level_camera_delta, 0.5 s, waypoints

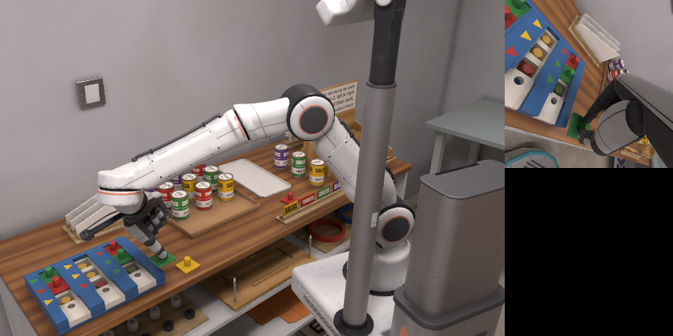R -236 712 998, 42 90 11, -42 9 90, 4, tips 21 48 176, 23 82 178, 10 65 89, -14 61 79, -31 59 72. Base. Camera 820, 0 44 90, 100 0 0

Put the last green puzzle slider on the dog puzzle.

R489540435501497504496t501509498i501491497m500500500r500500500l501500501 B500500500
